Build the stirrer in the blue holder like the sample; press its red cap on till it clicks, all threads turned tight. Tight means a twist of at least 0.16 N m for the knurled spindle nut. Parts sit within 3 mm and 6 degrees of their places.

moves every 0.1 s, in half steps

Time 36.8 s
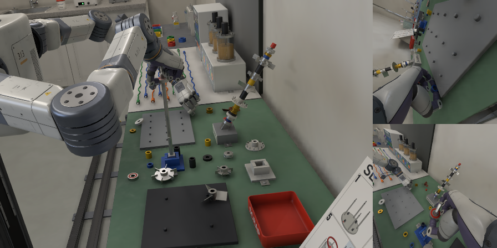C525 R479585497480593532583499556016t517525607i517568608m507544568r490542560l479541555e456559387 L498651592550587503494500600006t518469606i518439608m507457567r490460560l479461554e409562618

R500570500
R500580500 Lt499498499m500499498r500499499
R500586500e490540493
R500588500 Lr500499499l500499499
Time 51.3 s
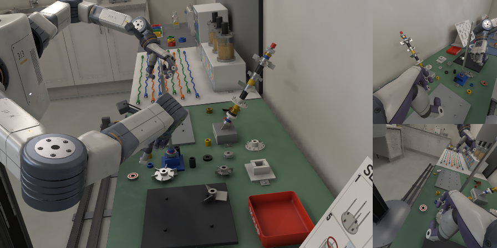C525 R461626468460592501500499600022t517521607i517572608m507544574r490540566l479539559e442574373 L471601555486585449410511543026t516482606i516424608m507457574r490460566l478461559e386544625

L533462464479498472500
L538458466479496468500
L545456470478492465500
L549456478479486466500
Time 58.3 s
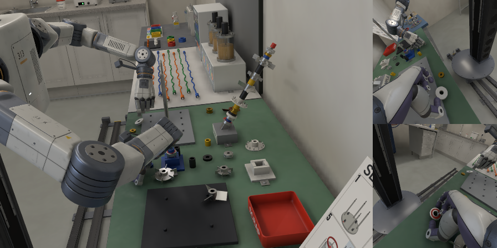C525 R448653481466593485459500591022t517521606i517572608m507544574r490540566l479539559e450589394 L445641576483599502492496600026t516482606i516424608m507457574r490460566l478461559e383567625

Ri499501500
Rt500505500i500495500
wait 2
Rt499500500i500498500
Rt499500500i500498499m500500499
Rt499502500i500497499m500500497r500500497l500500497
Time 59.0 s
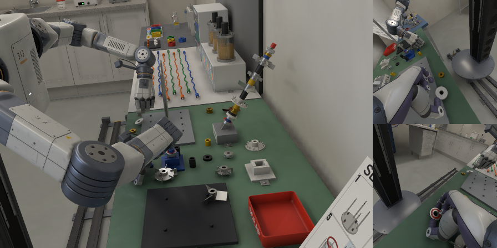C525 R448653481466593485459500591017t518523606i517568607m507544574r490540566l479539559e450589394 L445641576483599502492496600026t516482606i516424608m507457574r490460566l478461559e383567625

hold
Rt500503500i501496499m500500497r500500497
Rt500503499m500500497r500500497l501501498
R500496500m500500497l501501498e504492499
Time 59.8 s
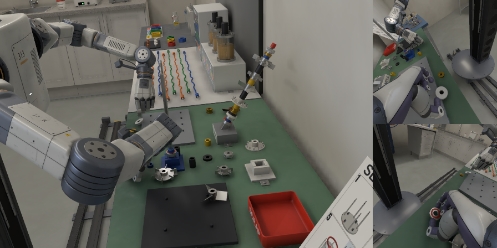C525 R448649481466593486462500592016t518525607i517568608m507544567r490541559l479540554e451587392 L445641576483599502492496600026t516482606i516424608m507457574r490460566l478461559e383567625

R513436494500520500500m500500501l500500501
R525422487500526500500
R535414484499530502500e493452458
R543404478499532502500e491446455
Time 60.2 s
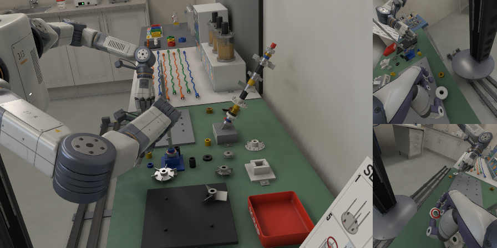C525 R453635479464593491477500597016t517525607i517568608m507544567r490541560l478540554e450580385 L445641576483599502492496600026t516482606i516424608m507457574r490460566l478461559e383567625

R547398477500534500500e489444456
R548400476500534500500i501496499e486450460
R549398478500534500500t500502499e486450464
R548400482500534500500i501495499m500500499l500500499e490454474
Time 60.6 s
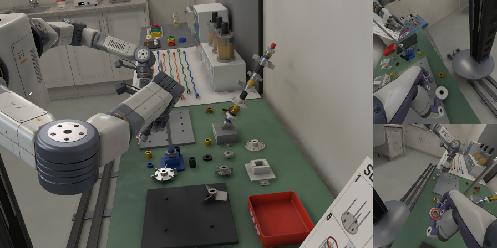C525 R462615475463593500501500600016t517525607i517568608m507544567r490541560l478540554e447569377 L445641576483599502492496600026t516482606i516424608m507457574r490460566l478461559e383567625

R552398489500536500500m500500498r500501499e495448482
R552398500502536501500r500501498l500501498
R553402511500534500500t500503499
R554404522500534500500m500500499
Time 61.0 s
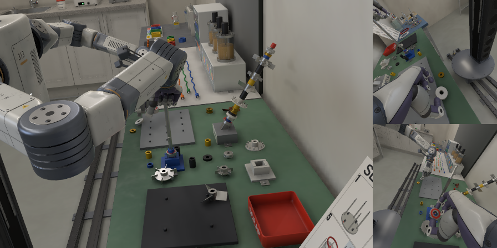C525 R472594474464593510525500597016t517525607i518567608m507544566r490542558l478541553e447560375 L445641576483599502492496600026t516482606i516424608m507457574r490460566l478461559e383567625

R555408530499534502500t500502499i500496498
R553412536500534500500t500501499i500497499m500500501r500500501l501499501e522448530 Le500498500
R552414540500532500500e524446535
R544426539500530500500m500500502r500499502l501499502e521450534
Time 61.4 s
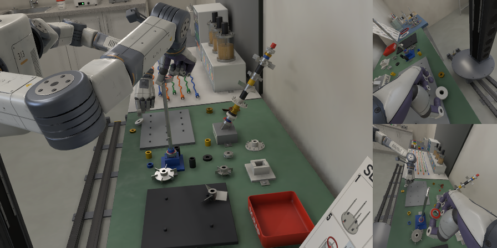C525 R483576481467593517547500588016t518525607i517568608m507544566r490542559l479541553e452550380 L445641576483599502492496600026t516482606i516424608m507457574r490460566l478461559e383567625

R534438538500524500500e519460533
R514454536500518500500e512464527
R495466534501510498500
R482480530501506498500
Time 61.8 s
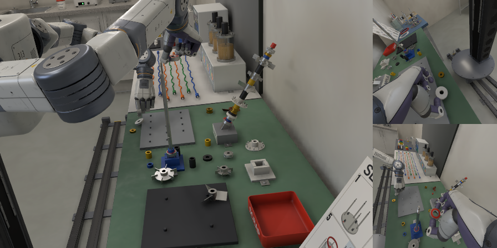C525 R487566489469593521558500581016t518525607i517568608m507544567r490541560l479540554e454542386 L445641576483599502492496600026t516482606i516424608m507457574r490460566l478461559e383567625

R480490523
R486498512
hold
hold
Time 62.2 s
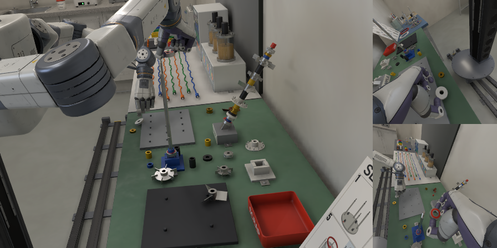C525 R484565492470593522559500581016t518525607i517568608m507544567r490541560l479540554e455541387 L445641576483599502492496600026t516482606i516424608m507457574r490460566l478461559e383567625

hold
R489502509503500499500 L494512500499500496500
R477504518503500497500 L487526500498500493500
R469508524503500497500 L485536501497502491500
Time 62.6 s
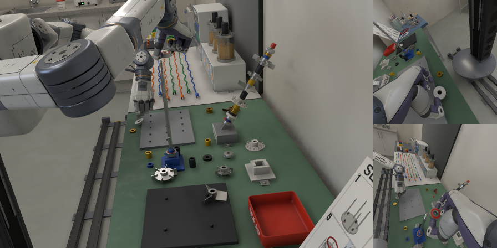C525 R482565494471593523559498581016t518525607i517568608m507544567r490541560l479540554e455541387 L444644576486599502492497600026t516482606i516424608m507457574r490460566l478461559e381567625

R472508521503500497500 L487534500495502490500
R481512515503500497500 L494530500
R491514508 L498524499
R497514503 L502518501501500498500
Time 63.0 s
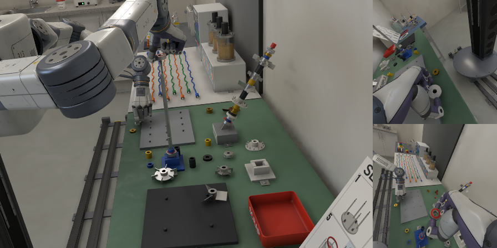C525 R478568497473593525559496581016t518525607i517568608m507544567r490541560l479540554e455542387 L443650576490599500493500600026t516482606i516424608m507457574r490460566l478461559e380567625

R500514500 L504514501t501496500i501505500
R500516500 L502508501
R500520500 Li501505500
R500528500 Lt500501500i499500500
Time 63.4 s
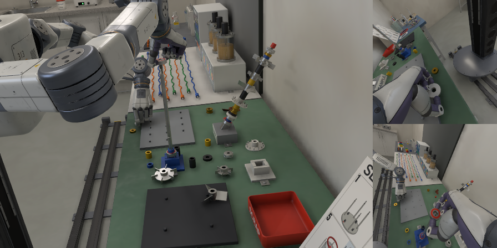C525 R478571497473593525559496581016t518525607i517568608m507544567r490541560l479540554e455544387 L443651576491600500493499600021t517479606i517429608m507457574r490460566l478461559e381568625

R500536500 Lt499500500i500502499r500500499
R500538500 Lt499499500i500503499m500500497r500500497l501500497
R500534500 Lt500498500i501504499
R500526500e500506500 Lt501496499i501504499m500500497r500500497
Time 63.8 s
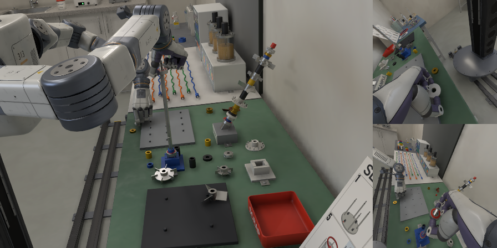C525 R478578497473593525559496581016t518525607i517568608m507544567r490541560l479540554e455547386 L443651576491600500493499600021t516479607i517430607m507457571r490460563l479461557e381568625

R500522500e499502497 Lm500500497r500500497l501500497
R500524500 Lm500500497
R500532500 Lm500500497r500500497l500499498
R500546500 Li500504499m500500497r500499498
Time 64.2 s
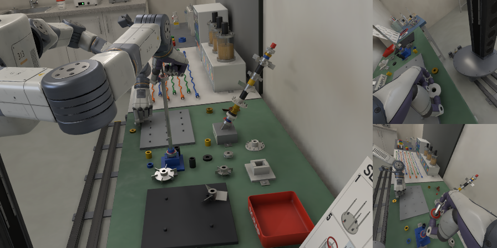C525 R478584497473593525559496581016t518525607i517568608m507544567r490541560l479540554e455549386 L443651576491600500493499600020t517478606i517430607m507457568r490460560l479461554e381568625

R500564500
R500578500 Lm500499498r500499499l500499499
R500586500
R500588500e498540499
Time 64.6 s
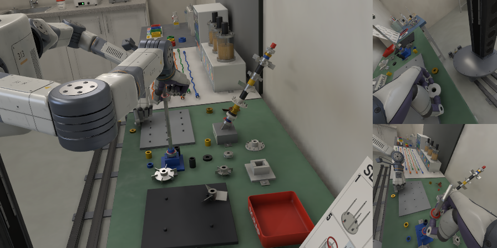C525 R478599497473593524559496581016t518525607i517568608m507544567r490541560l479540554e455556386 L443651576491600500493499600020t517478606i517429607m507456565r490459559l479459553e381568625

R500588500e498534499 Lr500499499
R500588500
R500588500
R500588500
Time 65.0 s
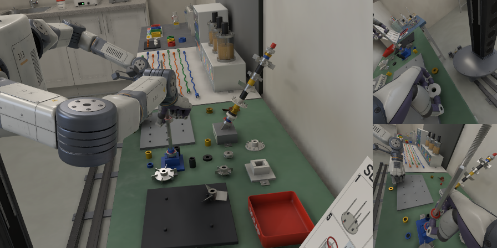C525 R478617497473593524559496581016t518525607i517568608m507544567r490541560l479540554e455564386 L443651576491600500493499600020t517478606i517429607m507456565r490458558l479459553e381568625

R501586498
R500582500
R502574501
R502556501e498522508
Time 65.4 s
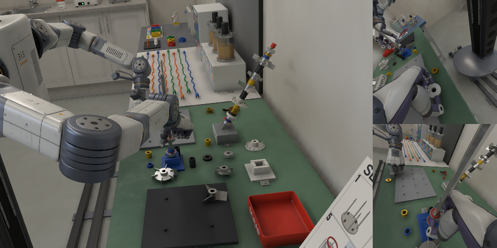C525 R478633497473593524559496581016t518525607i517568608m507544567r490541560l479540554e454573388 L443651576491600500493499600020t517478606i517429607m507456565r490458558l479459553e381568625

R503540499
R500528500
R500522500t499501500m500500501 L500502500
R500512500t499500500i500499500
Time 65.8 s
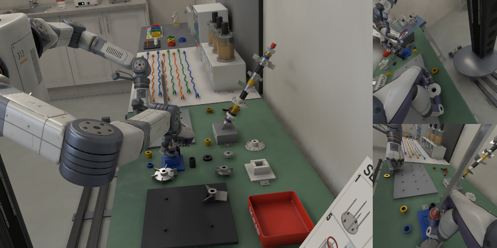C525 R478638497473593524559496581016t518525607i517568608m507544568r490541560l479540554e453575389 L443651576491600500493499600020t517478606i517429607m507456565r490458558l479459553e381568625

Rt500499500i500501500m500500499
Rt500497500i500503500m500500499
Rt500495501i500504500
Rt500496500
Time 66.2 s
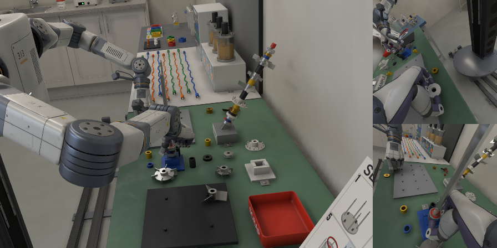C525 R478639497473593524559496581022t518521607i517571609m507544567r490541560l479540554e453576389 L443651576491600500493499600020t517478606i517429607m507456565r490458558l479459553e381568625

Rt499499499i499503499m500500503r500500502l500500502
Rt499501499m500500505r500498503l500499503
Ri500501499m500500506r500498503l500499504 Lt499498499
Rr500499503
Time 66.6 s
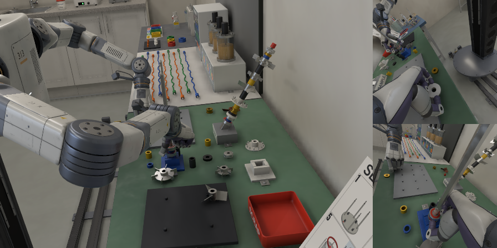C525 R478639497473593524559496581023t517521606i517573608m507544572r491539563l479539558e453576389 L443651576491600500493499600020t517478606i517429607m507456565r490458558l479459553e381568625

Ri500499500
Rm500500501l500500501
Rr500500502
hold
R505494497 L498496499
R513486494 L496488499
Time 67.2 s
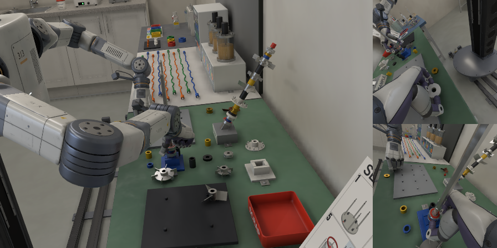C525 R479638497473593524559496581022t517521606i517572608m507544574r491540566l478539559e453575388 L443651576491600500493499600020t517478606i517429608m507456565r490458558l479459553e381568625

R524476485 L492478498497498501500
R531472476 L490468497497496501500
R535468463t500501500i500499500 L494456492499492504500
R531464449499504502500 L502442482498490506500
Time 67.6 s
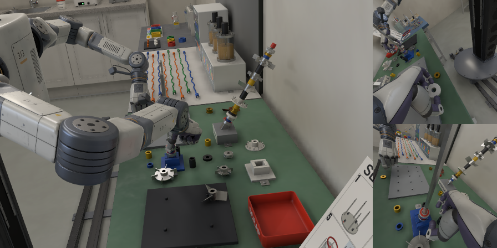C525 R485632491473593524559496581022t517521606i517572608m507544574r491540566l478539559e453573386 L441644575489599499489500599020t517478606i517429608m507456565r490458558l479459553e379564626

R518460432501510503500 L515430465498486508500
R499458418503514503500e457470431 L534426448495484509500
R486456407503518503500 L546422437495482509500
R481452402503520505500 L551420432495482509500
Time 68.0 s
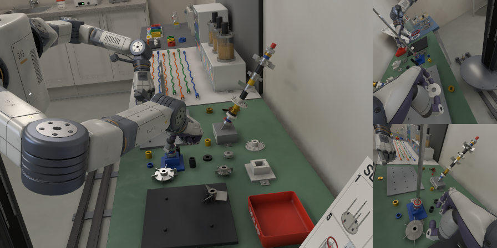C525 R485623475474592529567496574021t517522606i517571608m507544574r491540566l478539559e445567373 L448629564484599494478502598020t517478606i517429608m507456565r490458558l479459553e381565625

R480452399500520506500 L554420431494480511500e554522490
R481452397500520506500 L554420429494480511500e563520487
R481454397503520505500 L554420431496480511500
R481452397503520505500 L554420431497480510500
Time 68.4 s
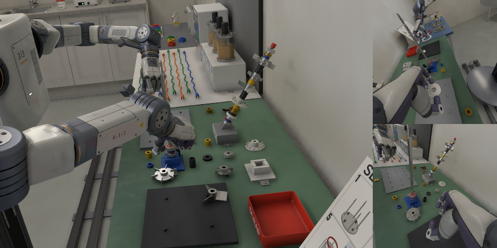C525 R481614454475591534577497563021t517522606i517571608m507544574r491540566l478539559e428561358 L458613550478597489465503594020t517478606i517429608m507456565r490458558l479459553e393569623

R480452399503520505500 L554420429494480511500
R480456405503518505500 L554422431494480511500
R483462415501516504500 L554420431494480511500
R487466429501514504500 L554420431495480509500
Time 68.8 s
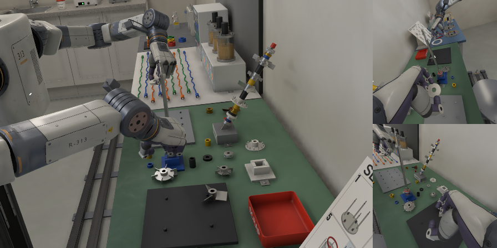C525 R477605436478590538585499553021t517522606i517571608m507544574r491540566l478539559e410557349 L469596536473595482452503588020t517478606i517429608m507456565r490458558l479459553e409571617

R491472444501512504500 L554420429495478509500e580482461
R492480460501508503500 L554420429495478509500
R493490475 L554420431495480509500
R497496489500502500500 L554420431494480511500
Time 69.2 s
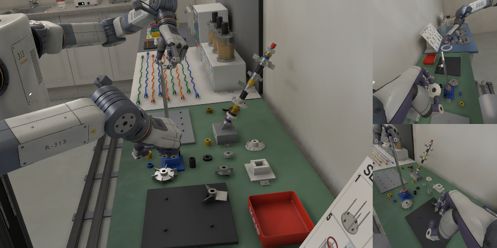C525 R475601429478589540587500549021t517522606i517571608m507544574r491540566l478539559e401555346 L480580522470592475440502580020t517478606i517429608m507456565r490458558l479459553e425567608

L549424434494480511500
L545430439495482509500
L530444445498486506500
L509456446499490504500
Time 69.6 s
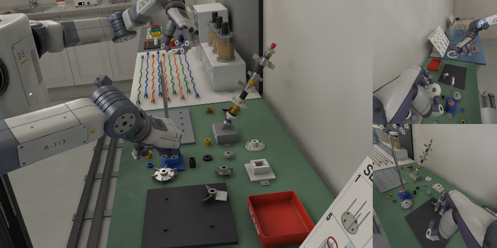C525 R476601429478589540587500549021t517522606i517571608m507544574r491540566l478539559e401555346 L487567509467589470432500573020t517478606i517429608m507456565r490458558l479459553e437561598

R500500500 L492474453
L482486465
L484496478
L491500489498500499500
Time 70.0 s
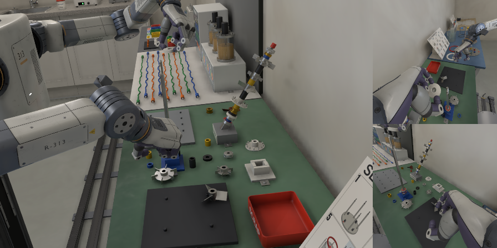C525 R476601429478589540587500549021t517522606i517571608m507544574r491540566l478539559e401555346 L484565503467589469431500572020t517478606i517429608m507456565r490458558l479459553e440559595

hold
hold
hold
L490500491
L479502481e499492502
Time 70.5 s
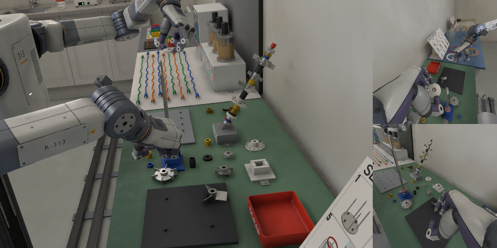C525 R476602429478589540587500549021t517522606i517571608m507544574r491540566l478539559e401555346 L484565502467589468431500572020t517478606i517429608m507456565r490458558l479459553e440560595

L471504472501500503500
L471504472
L476506476
L484510484
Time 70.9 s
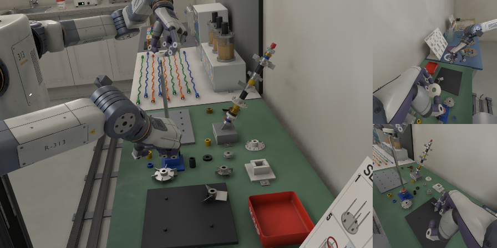C525 R476601429478589540587500549021t517522606i517571608m507544574r491540566l478539559e401555346 L478566497467589469431499572020t517478606i517429608m507456565r490458558l479459553e440559594

L492514493
L498514499
L500516500
L500518500
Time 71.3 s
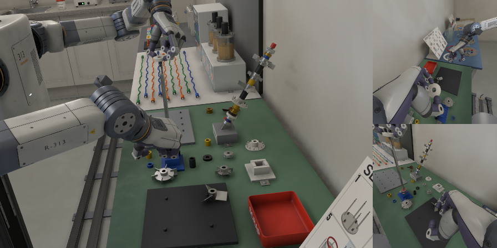C525 R476601429478589540587500549021t517522606i517571608m507544574r491540566l478539559e401555346 L477568496467589469431499572020t517478606i517429608m507456565r490458558l479459553e440560594

L500524500
L502532501
L500536500
L500538500
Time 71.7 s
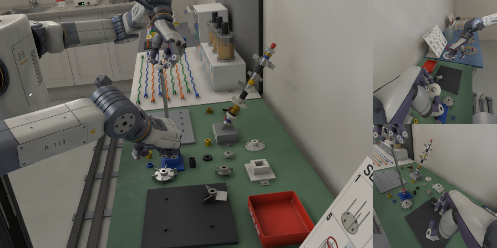C525 R476601429478589540587500549021t517522606i517571608m507544574r491540566l478539559e401555346 L477574496466589469431499572020t517478606i517429608m507456565r490458558l479459553e439563595

L500532500
L500526500
L500522500
L500526500
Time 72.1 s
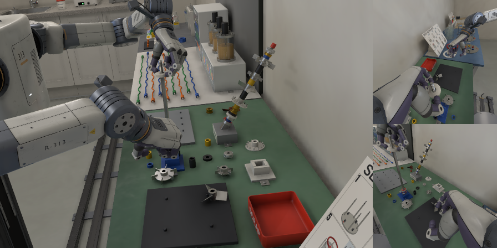C525 R476601429478589540587500549021t517522606i517571608m507544574r491540566l478539559e401555346 L477580496466589469431499572020t517478606i517429608m507456565r490458558l479459553e438566596

L500538500
L500552500
L500570500
L500582500
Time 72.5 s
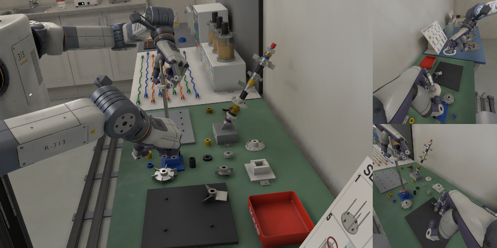C525 R476601429478589540587500549021t517522606i517571608m507544574r491540566l478539559e401555346 L478590496466589469431499572020t517478606i517429608m507456565r490458558l479459553e436571596

L500588500e484534505
L500588500
L499588502
L499590502
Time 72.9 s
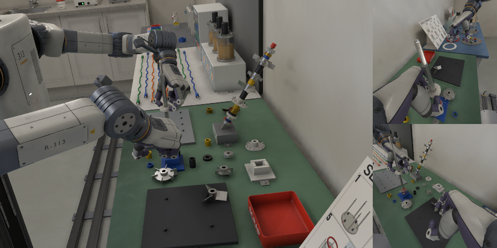C525 R476601429478589540587500549021t517522606i517571608m507544574r491540566l478539559e401555346 L477607496466589469431499572020t517478606i517429608m507456565r490458558l479459553e433579597

L502590501
L502586501
L500580500
L500574500
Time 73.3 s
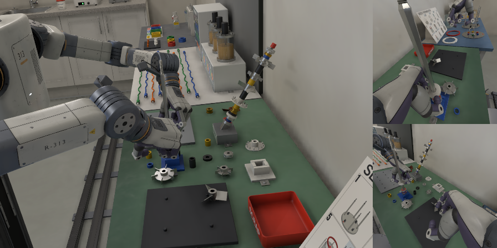C525 R476602429478589540587500549021t517522606i517571608m507544574r491540566l478539559e401555346 L478625496466589469431499572020t517478606i517429608m507456565r490458558l479459553e430587596

L500558500
L500542500e495512496
L500528500e498504499
L500520500t499498499i501503500
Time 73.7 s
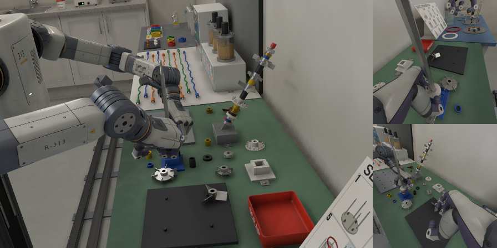C525 R476601429478589540587500549021t517522606i517571608m507544574r491540566l478539559e401555346 L477634496466589469431499572020t517478606i517429608m507456565r490458558l479459553e429590595

L500512500t499499500i500501500
Lt500501500i500499500
Lt500504500i499497499
Lt500504500i500497499
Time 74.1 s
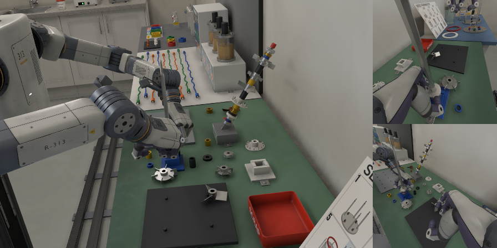C525 R476601429478589540587500549021t517522606i517571608m507544574r491540566l478539559e401555346 L477636496467589469431499572022t517479606i517428608m507456565r490458558l479459553e429590595

Lt499503500
Lt500501500i500498500m500501503r500500502l500500502
Lm500500506l501502503
Lm500500506l501502503
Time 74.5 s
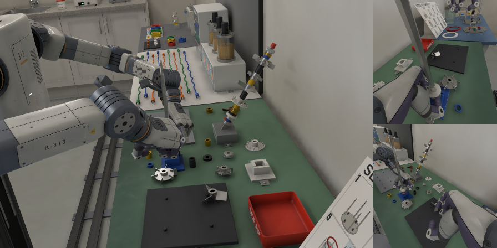C525 R476601429478589540587500549021t517522606i517571608m507544574r491540566l478539559e401555346 L477636496467589469431499572026t516482606i517425607m507456569r490458560l479461555e429590595

Lm500500505r500500502l500502503
Lm500500503l500500502
Lm500500502r499500502l500500502
Lr499500502
Ll500500502
R503502505500498500500 L505494504m500500501r500500502
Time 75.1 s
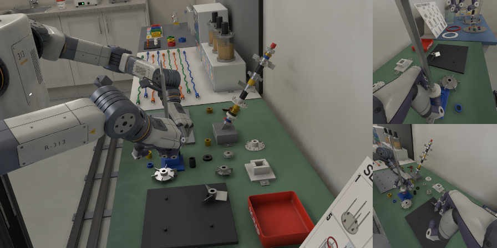C525 R476601429478589540587500549021t517522606i517571608m507544574r491540566l478539559e401555346 L477636496466589469431499572026t516482606i517425607m507456573r490458563l479461559e429590595

R509508518500494500500 L510486509
R517516533498488499500 L519478519
R525522546497482497500e562506518 L529474528r500501501
R531528560497476495500e576510526 L537472541500496500500t500495500i500505500r500501502
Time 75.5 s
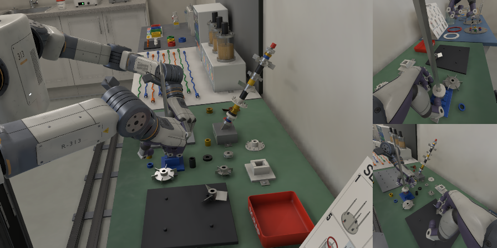C525 R478604434476590537584500555021t517522606i517571608m507544574r491540566l478539559e408557348 L481632499467589469431499572026t516482606i517425607m507456574r490459565l478461560e429588596

R537532573497472495500e591512538 L538478557500490500500
R540538584497468495500 L534486572500480500500r500501501
R545540590496466494500 L528496583500470500500
R545542594496466494500 L522504589500464500500
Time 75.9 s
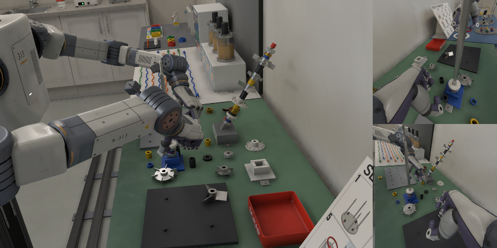C525 R486612450472591530570498572021t517522606i517571608m507544574r491540566l478539559e428560358 L488629512471589465422499563019t516477606i517429607m507456574r490460566l478461560e424585602

R546542593496466494500 L519508590500462500500t500503500
R545542594498466493500 L519508590501460498500t500501499i500503499m500500499r500500498l501499499
R546544593498464493500e584530597 L519508590501460498500t500499500i500501500m499500500r500500499l501500500
R544542592496466492500 L520508588500462500500t500499500i500502500
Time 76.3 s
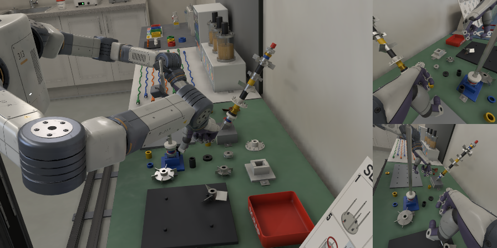C525 R495620468469593521551498586021t517522606i517571608m507544574r491540566l478539559e446567375 L492630530482589459408499540019t516478606i517431607m506456574r490460565l479461559e414583611

R546542593496466492500 L521506591500460500500t500498500i500502500m500500497r500499498l500500498
R545542594496466492500 L519508590500460500500i500499500m500500501r500500501l500500501e460478527
R546542593496466494500 L519508590500460500500m500500501r500500501l500500501
R541542587496468494500 L519506590500462500500
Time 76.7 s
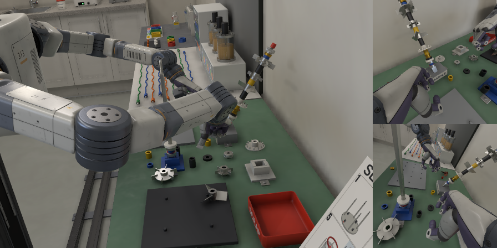C525 R504628486469595510528499596021t517522606i517571608m507544574r491540566l478539559e459573399 L497632548493589455401499513017t516476606i517431607m506456574r490460566l479461560e406579616

R538542577496470494500 L519506590500462500500
R528542564497476495500 L519508590501460498500
R513546544499484496500 L520508586501460498500
R502544526 L519506586502462501500
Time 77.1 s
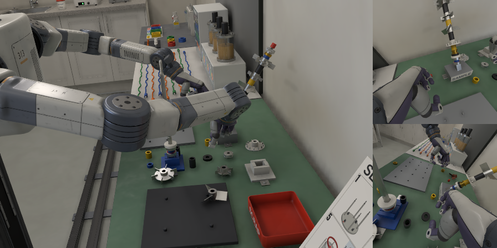C525 R509637499470595503511500599021t517522606i517571608m507544574r491540566l478539559e463578421 L501633566506589455401500486018t516476606i517430607m506456574r490460566l479461560e400577619

R498536512 L519506586502462501500
R497524503 L519506586500462500500
L519508586501460498500
L518508580500464500500
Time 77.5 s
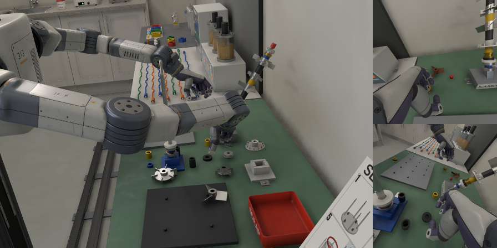C525 R509642501471596503510500599021t517522606i517571608m507544574r491540566l478539559e462580424 L505634583517589458408500461018t516476606i517430607m506456574r490460566l479461560e397576620

L517510571500468500500
L517516552500476500500e507502498
Re504490499 L518526535502482501500
L516532516
